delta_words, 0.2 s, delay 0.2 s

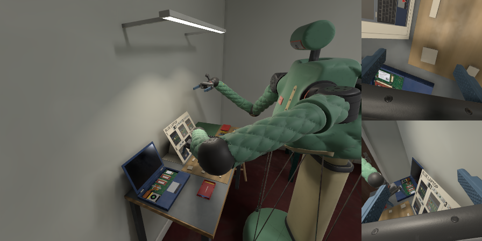R 143 296 1374, -73 14 -67, -68 -2 73, 110. L 34 672 957, -25 95 21, 85 32 -43, 110. Base. Camera 771, -2 38 92, 100 6 0

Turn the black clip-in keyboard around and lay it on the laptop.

R left 1 down 1 away 1 L right 50 away 88 tipnear 1 tipleft 2 B500500500
